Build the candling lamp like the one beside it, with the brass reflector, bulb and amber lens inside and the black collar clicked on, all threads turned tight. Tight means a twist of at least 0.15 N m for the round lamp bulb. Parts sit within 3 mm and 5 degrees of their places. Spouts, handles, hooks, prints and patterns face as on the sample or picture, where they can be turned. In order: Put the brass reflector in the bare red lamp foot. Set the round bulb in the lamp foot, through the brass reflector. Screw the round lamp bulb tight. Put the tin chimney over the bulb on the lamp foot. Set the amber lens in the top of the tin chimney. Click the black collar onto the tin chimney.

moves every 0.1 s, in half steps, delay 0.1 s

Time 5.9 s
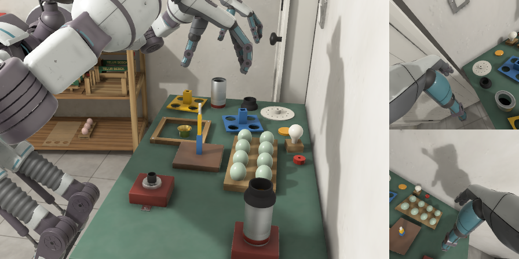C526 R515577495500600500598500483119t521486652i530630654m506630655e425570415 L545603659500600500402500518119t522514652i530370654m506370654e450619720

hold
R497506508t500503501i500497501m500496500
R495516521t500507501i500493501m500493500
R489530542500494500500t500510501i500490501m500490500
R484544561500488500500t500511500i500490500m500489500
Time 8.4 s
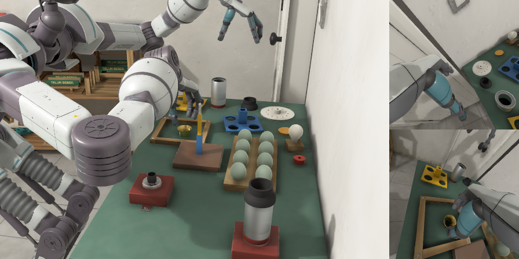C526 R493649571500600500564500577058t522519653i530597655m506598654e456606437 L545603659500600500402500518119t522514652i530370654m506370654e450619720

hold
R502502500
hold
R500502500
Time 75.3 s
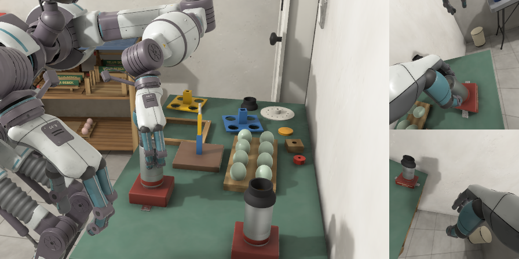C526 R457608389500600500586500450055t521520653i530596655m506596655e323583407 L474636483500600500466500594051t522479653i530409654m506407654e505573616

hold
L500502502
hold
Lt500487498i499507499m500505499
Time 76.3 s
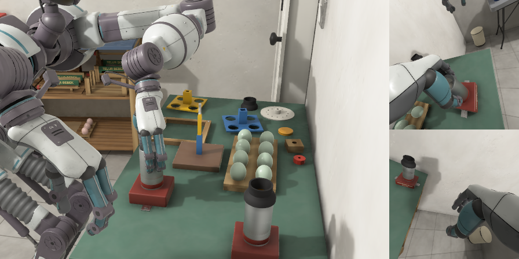C526 R457608389500600500586500450055t521520653i530596655m506596655e323584407 L473637483500600500466500594054t522480653i530406655m506405655e505574616

Lt499507500i500493500m500493500
Lt499506500i500492500
Li500495500
Lt500501500
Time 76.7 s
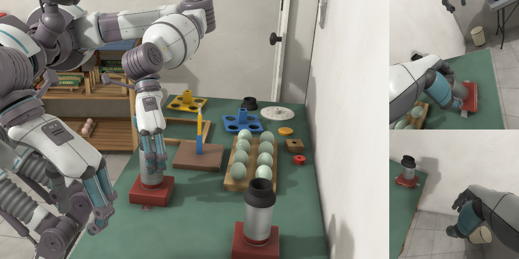C526 R457608389500600500586500450055t521520653i530596655m506596655e323584407 L474637483500600500466500594066t522486653i530400655m506399655e505574616

L500488500
L500472500
L500448500
Re502500500 L500430500e492456503
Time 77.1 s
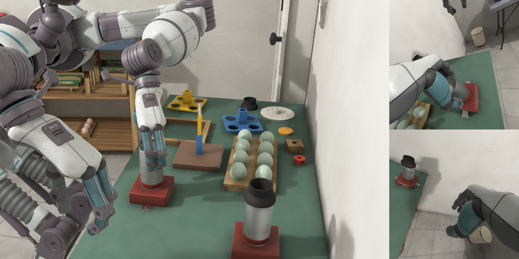C526 R457608389500600500586500450055t521520653i530596655m506596655e323584407 L474635483500600500466500594069t522487653i530398655m506398655e505572616

L500428500
L500444500
L500468500
hold
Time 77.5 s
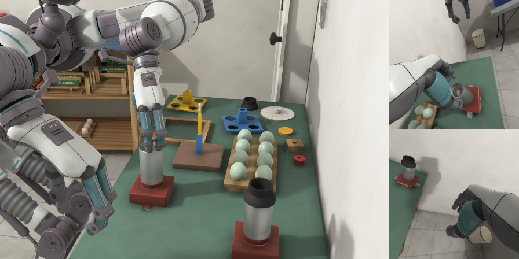C526 R457607389500600500586500450055t521520653i530596655m506596655e323584407 L473621483500600500466501594069t522487653i530398655m506398655e503565617

hold
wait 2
Lt500501500i499498500m500502499
Lt499507501i497491501m500518492
Lt500517501i495481501m501539472
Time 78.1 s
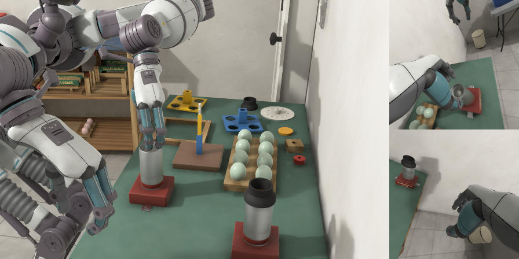C526 R457608389500600500586500450055t521520653i530596655m506596655e323584407 L473620483500600500466500594069t522487653i530398655m506398654e503564617

Lt500522499i493477499m502542451
Lt500519497i494483497m503526451
hold
Lt500505499
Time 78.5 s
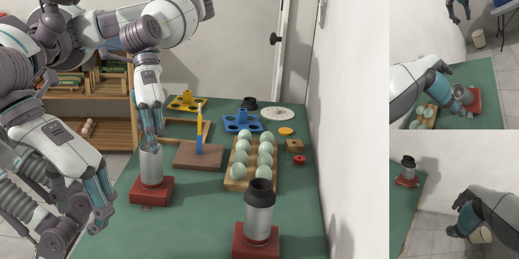C526 R457608389500600500586500450055t521520653i530596655m506596655e323584407 L473620483500600500466500594078t521506654i524375654m508442614e503564617

Lm500501496
Lt500497501
L502490502t500490501i500504501
L504474503t500488501i500507502
